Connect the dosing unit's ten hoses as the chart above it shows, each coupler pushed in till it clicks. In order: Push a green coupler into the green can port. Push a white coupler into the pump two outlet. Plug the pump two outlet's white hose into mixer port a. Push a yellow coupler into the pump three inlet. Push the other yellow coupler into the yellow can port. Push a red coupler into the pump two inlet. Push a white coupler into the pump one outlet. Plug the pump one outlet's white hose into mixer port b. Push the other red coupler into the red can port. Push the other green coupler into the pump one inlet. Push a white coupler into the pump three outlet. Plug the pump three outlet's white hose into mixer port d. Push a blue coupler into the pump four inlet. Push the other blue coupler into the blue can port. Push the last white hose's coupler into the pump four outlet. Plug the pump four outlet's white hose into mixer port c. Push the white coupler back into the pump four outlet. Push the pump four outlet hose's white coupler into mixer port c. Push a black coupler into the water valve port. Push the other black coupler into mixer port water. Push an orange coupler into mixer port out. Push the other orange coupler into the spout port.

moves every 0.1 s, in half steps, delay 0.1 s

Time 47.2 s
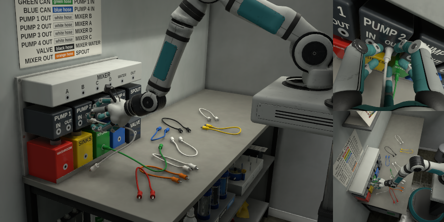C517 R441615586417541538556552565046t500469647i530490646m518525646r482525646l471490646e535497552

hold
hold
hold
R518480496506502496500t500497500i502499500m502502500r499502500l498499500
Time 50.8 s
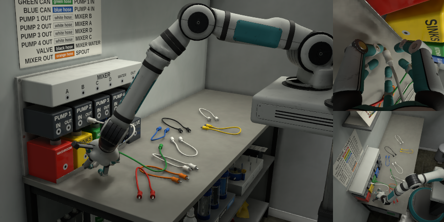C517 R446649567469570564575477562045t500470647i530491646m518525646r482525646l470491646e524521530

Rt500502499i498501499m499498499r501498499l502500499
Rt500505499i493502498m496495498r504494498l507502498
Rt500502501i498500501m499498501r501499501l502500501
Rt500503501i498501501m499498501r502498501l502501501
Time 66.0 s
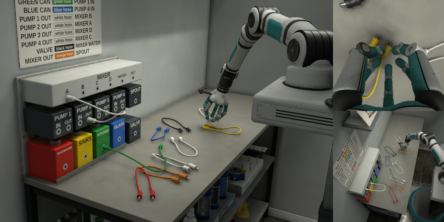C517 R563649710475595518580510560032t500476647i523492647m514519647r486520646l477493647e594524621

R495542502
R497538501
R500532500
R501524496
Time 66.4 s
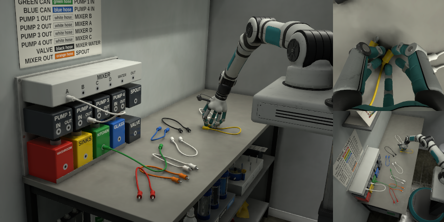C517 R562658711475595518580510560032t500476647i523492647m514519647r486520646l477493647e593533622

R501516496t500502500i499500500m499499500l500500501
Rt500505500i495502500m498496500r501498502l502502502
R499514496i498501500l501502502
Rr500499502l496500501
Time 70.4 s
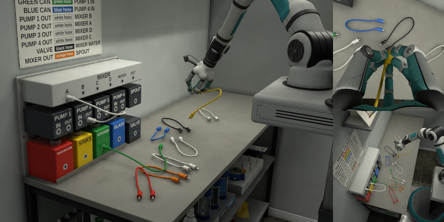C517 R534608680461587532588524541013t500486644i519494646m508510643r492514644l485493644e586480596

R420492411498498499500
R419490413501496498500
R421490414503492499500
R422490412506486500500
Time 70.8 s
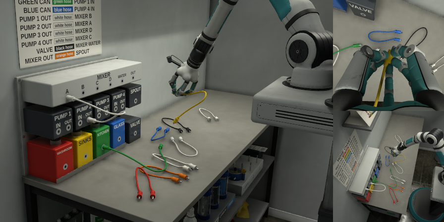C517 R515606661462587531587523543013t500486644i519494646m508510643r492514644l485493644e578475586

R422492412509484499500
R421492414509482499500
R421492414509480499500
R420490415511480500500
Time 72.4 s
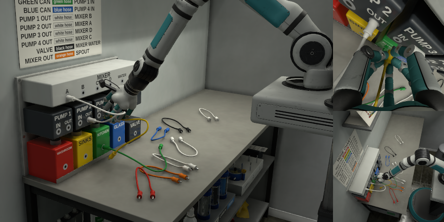C517 R452616596447578533569517571012t500487643i519494646m508510643r492514643l485493644e545484557

hold
hold
hold
hold
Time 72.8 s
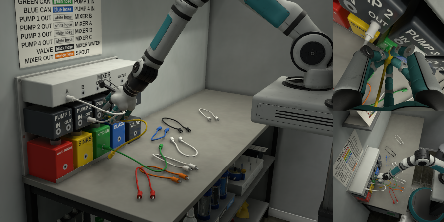C517 R452616595446578533569518570013t500486643i519494646m508510643r492514644l485493644e544485556

R506498502
R507498505
hold
hold
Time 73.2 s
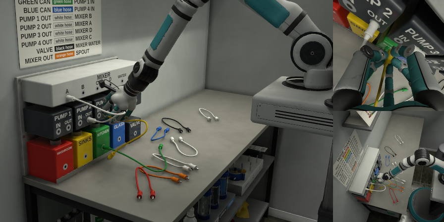C517 R452616596446578533569519570013t500486643i519494646m508510643r492514644l485493644e544485557

R504498501
hold
hold
hold
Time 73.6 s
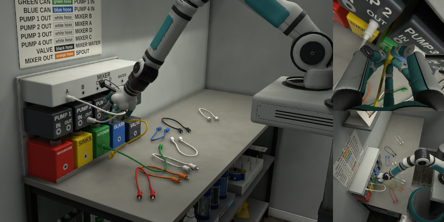C517 R452616596446578533569518570013t500486643i519494646m508510643r492514644l485493644e544485557

hold
hold
Rt500507497i483505490m493491494r507489493l514507492
R502498501t500503498i487504493m496495496r504493496l510505494
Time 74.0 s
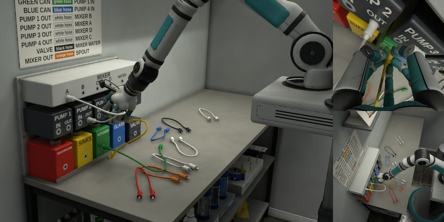C517 R452616596446578533569518570013t500486643i519494646m508510643r492514644l485493644e544485557

R501498503t500502499i490503494m497497498r502495497l507504496
R499498504t500501499i492502496m498499499r501496498l505504497
R499498504500502500500t499500500i493501497m499500500r501497499l504503498
R501496503t500499500i495501497m500500499r501498499l504503498
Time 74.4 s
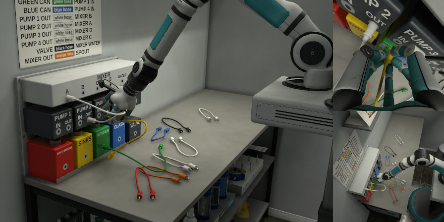C517 R451616596446578533569518570015t500485644i519494646m508511644r491515644l484493645e544485557

R501496503i496501498m501500500l503502498
R501498504502500501500t500499500i497501498m501500500r500499499
R499498504t500499501r499499500l502502499
hold
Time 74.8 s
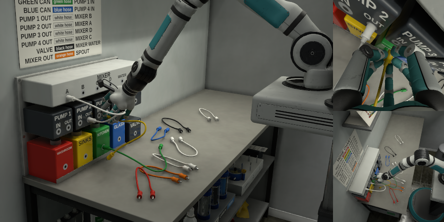C517 R451616597446577534569518570017t500484644i520494646m509512644r490516644l483493645e544486557

R499496502
R498498506i496501499m499500500r500497499
R498498506t500501499i496502498m499499499r501497498l504502498
Ri495502498
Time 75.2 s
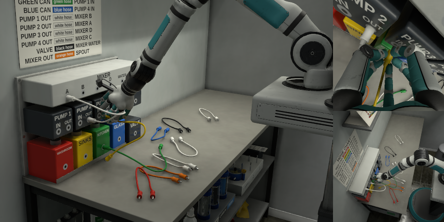C517 R450615598446577534569518570018t500484645i519494646m509512644r489516645l482494646e543486557

Rm499499500r502497499
hold
R501498503
R497498503
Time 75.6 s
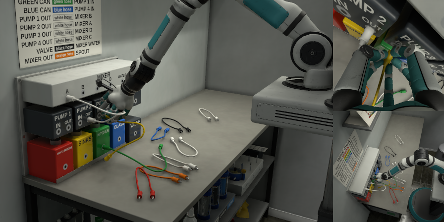C517 R449615598446577534569518570017t500485644i519494646m508512644r489516645l482494646e543486557

R494498504499500502500
R498496506502500505500
R502494505507500511500
R501494503509500516500
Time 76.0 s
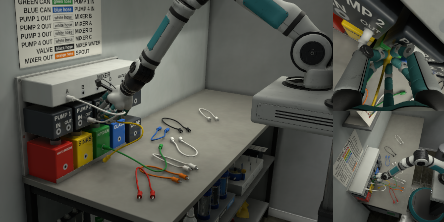C517 R448615598444576535569519570016t500485644i518494646m508511644r489515645l481495646e543487557

R500494500508500518500
R499496502511500523500
R499496502515500529500
R499498502516500531500r501497499
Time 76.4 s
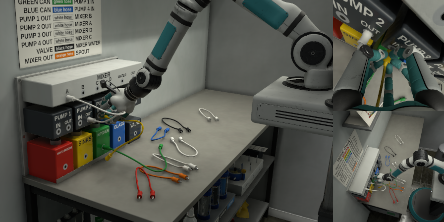C517 R448615598434564540566523572016t500485644i514495644m508511644r489515645l481495646e542488557

R499498502518500532500
R499500502518500532500
R497500501517500530500
R497498503510500519500
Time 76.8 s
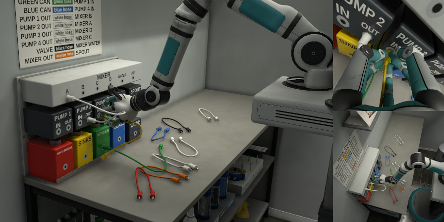C517 R448615598422542547560528575016t500485644i514496644m508511644r489516645l481495645e538494557

R496496505505500510500
R496494505
hold
hold
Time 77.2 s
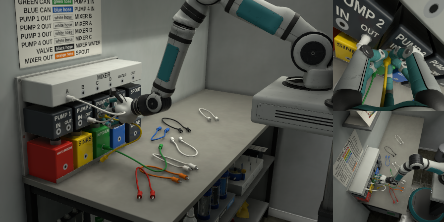C517 R447615598420536548558529576016t500485644i514496644m508511644r489516645l482493645e535498557

R501496503500500500500
hold
hold
hold
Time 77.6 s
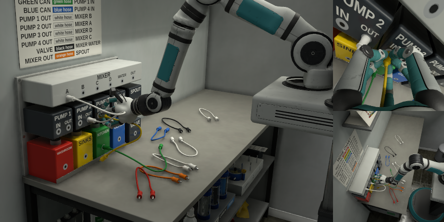C517 R447615598420536548558529576016t500485644i514496644m508511644r489516646l483493645e535498558

hold
hold
hold
hold
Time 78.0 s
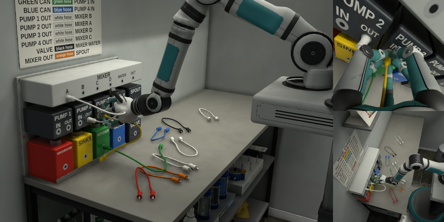C517 R447615598420536548558529576016t500485644i514496644m508511644r489516646l483493645e535498558

hold
hold
hold
hold
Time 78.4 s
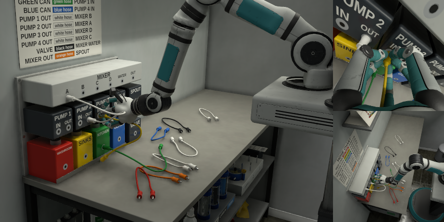C517 R447615598420536548558529576016t500485644i514496644m508511644r489516646l483493645e535498558

hold
hold
hold
hold
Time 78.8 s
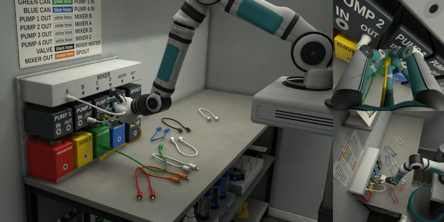C517 R447615598420536548558529576016t500485644i514496644m508511644r489516646l483493645e535498558

hold
hold
hold
hold
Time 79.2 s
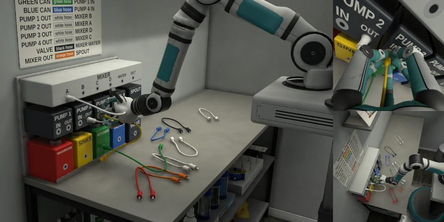C517 R447615598420536548558529576016t500485644i514496644m508511644r489516646l483493645e535498558

Rt500501500i499500500m499498499r502496498l505503498
R503498503501498503500t500509495i489503493m493490492r509487491l516506491
R503500503502494505500t500517490i478507484m486481483r516477482l527510482
R501500503502496505500t500519487i475508479m483477477r518473476l531512475
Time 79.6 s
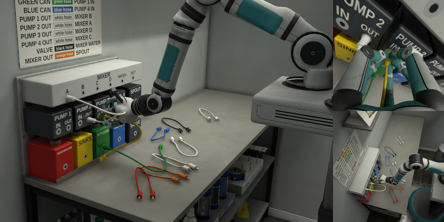C517 R448615599419535547557529577012t500488643i510496641m507509643r491514644l485493645e535498558

R499498504t500516490i480507485m485480482r515477480l527511479
R496496505t500518488i478508482m483478479r516474477l529512476
R491496507
R488496509
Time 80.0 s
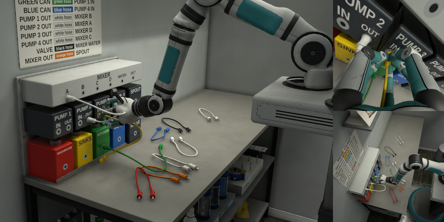C517 R447615599418533546556530578010t500489642i509497640m507509642r492514644l486493644e535499559

R488496510i478507482
R485494512
R483494513
hold
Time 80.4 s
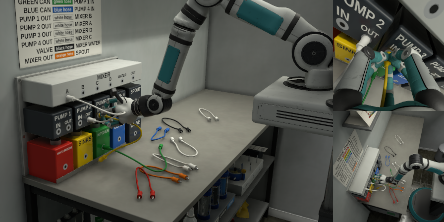C517 R447615599418534546556530578010t500489642i509497640m506509642r492514644l486493644e535500559

hold
hold
hold
hold
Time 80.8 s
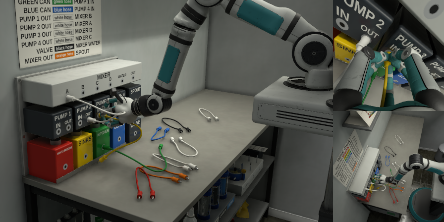C517 R447615599418534546556529578010t500489642i509497640m506509642r492514644l486493644e535500559

hold
hold
hold
hold
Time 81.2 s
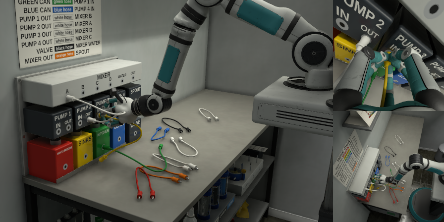C517 R447615599418534546556529578010t500489642i509497640m506509642r492514644l486493644e535500559

R485496512501500503500
R488498509502498505500
R493498506504498508500
R496500505504500508500
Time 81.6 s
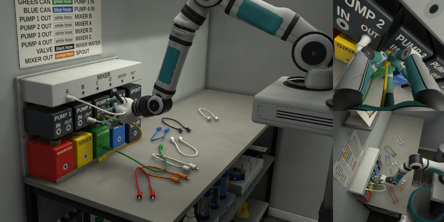C517 R447615599417532545554530578010t500489642i509497640m507509642r492514644l486493644e535500559

R501500503504500508500
R502500501504498506500
R499498504
R496498505
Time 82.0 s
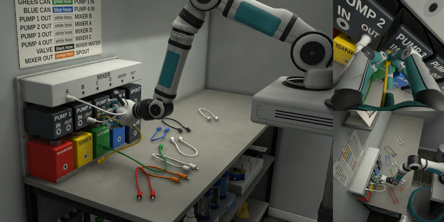C517 R447615599415528546553530580010t500489642i509497641m507509642r492514644l486493644e534502560

R493496508
R490496509
R488496509
R488496509
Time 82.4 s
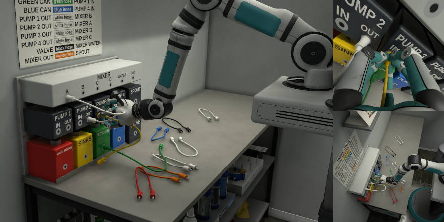C517 R446615599415528545553530580010t500489642i509497640m507509642r492514644l486493644e534503560

R486494510
R483494511
hold
hold
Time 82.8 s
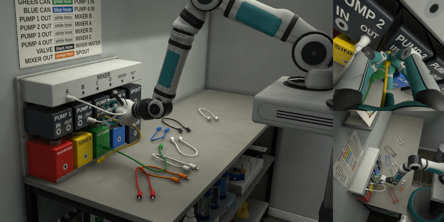C517 R446615599415528545553530580010t500489642i509497640m507509642r492514644l486493644e534503560

hold
R497496503t500515489i480506485m485480481r515476480l527511479
R509498499t500503496i494502495m494492492r507487490l513507490
R510498497500500500500t500487503i512496504m506508502r495503500l494500500
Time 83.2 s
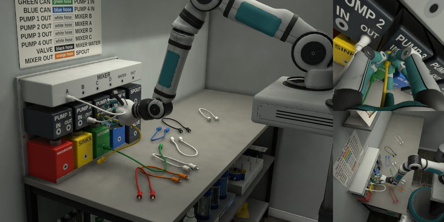C517 R446615599415528545553530580010t500489642i509497641m507509642r492514644l486493644e534503560

R510498497t500481504i520494505m511516504r490511502l485497502
Rt500480505i522493506m512517505r489512503l484497503
Rt500490502i513496504m508511503r492510503
Rt500498500i504499501m503504501r497503501l496499501
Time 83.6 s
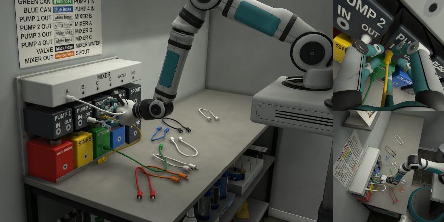C517 R447615599415528545553530580044t500469647i528491646m517524646r483524646l472491646e534502560

Rt500501500
R506496500t500499500i502499500m501501500r499501500l498500500
R517482494t500495500i504498500m502504500r498503500l496499500
R533464486
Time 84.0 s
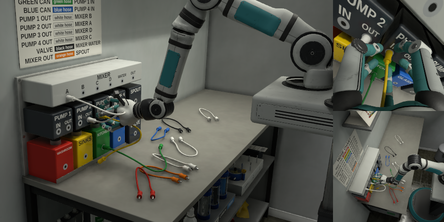C517 R448615599415528545553530580049t500468647i531490647m519526647r481526647l469490647e534502560

R549444477t500497500i503499500
R562430470501500498500m501501500
R573430457507498492500
R579436446514498484500
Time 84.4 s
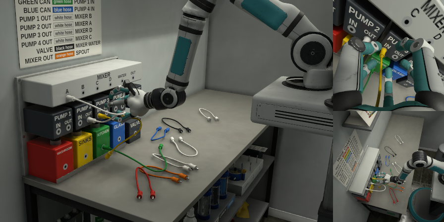C517 R459603593416529545553528580056t500464647i534489647m521529647r479529647l466489647e540489556

R583452435524494475500
R583468424535490464500
R572488413541484458500
R555506403542480456500
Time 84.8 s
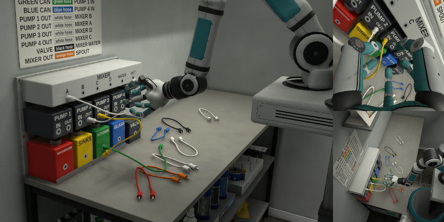C517 R477594577420538547551499586056t500464647i534489647m521529647r479529647l466489647e552473545

R528528400539476457500
R504546397539472459500
R482558404538474461500
R465562415535476462500
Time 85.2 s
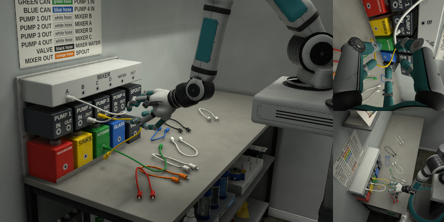C517 R481602555426549546527459587056t500464647i534489647m521529647r479529647l466489647e554472531

R443566445531484467500
R422566480528492470500
R417566512525500473500
R424562534519504477500
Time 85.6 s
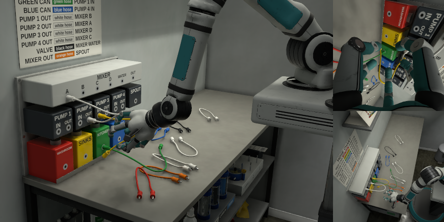C517 R466617545434555552506435576056t500464647i534489647m521529647r479529647l466489647e543484521

R442558547515504478500
R459552555511506476500
R474550561508506477500
R481552563506506479500
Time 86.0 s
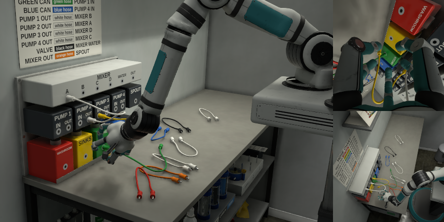C517 R454630556447560561496427568056t500464647i534489647m521529647r479529647l466489647e532500524

R485550565503506480500
R486548561501504481500
R490538550501502485500
R493528536500502489500
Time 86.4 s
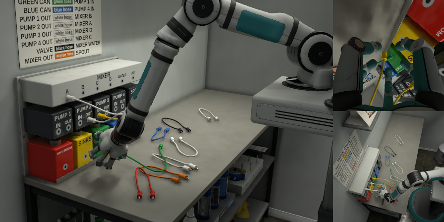C517 R451642570460565564488427567056t500464647i534489647m521529647r479529647l466489647e527511531

R497512520500502494500
hold
hold
hold
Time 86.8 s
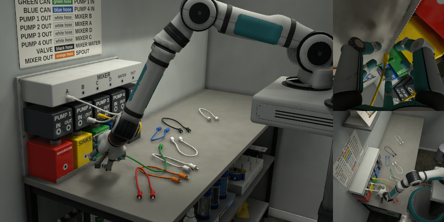C517 R450645574463567564485427567056t500464647i534489647m521529647r479529647l466489647e525515534

hold
hold
hold
R503498499
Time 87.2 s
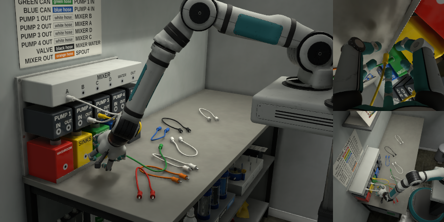C517 R450645574463567564485427567056t500464647i534489647m521529647r479529647l466489647e525515534

hold
hold
hold
R500498506505498493500
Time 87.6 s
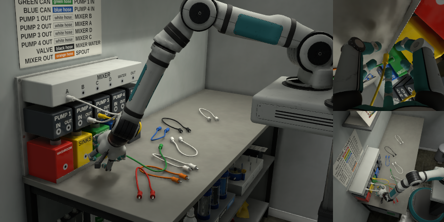C517 R450645573463567564485427567056t500464647i534489647m521529647r479529647l466489647e525515534

R498500512510498484500
R499502515509498480500
R499502515510498478500
R503502522509498480500
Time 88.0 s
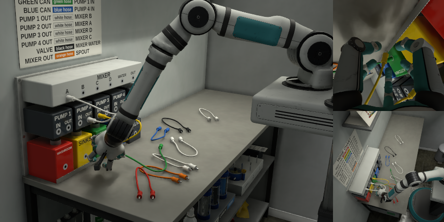C517 R449646576470567568475426562056t500464647i534489647m521529647r479529647l466489647e524518534

R506504530506498483500t500502500i498501500m499498500r501499500l502500500
R510506536503500491500t500505500i495502500m497496500r503496500l505501500
R515508535t500505500m497496500
R511504521t500502499i497501499m498498499r501498499l502501499
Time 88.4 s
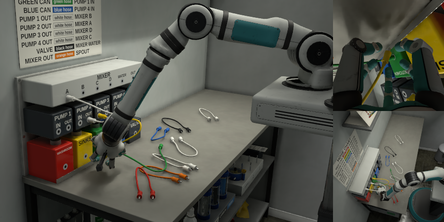C517 R450647582476567571467426559050t500467647i532490647m519527647r481527647l469489647e524521537

R506498507500500500500t500505498i492503497m495493497r505494497l507503497
Rt500501500i498501500m499499500r501499500l501501500
Rt500504500i495502499m497495499r503496499l505502499
R502498501t500498501i502499501m501502501r498502501l498499501
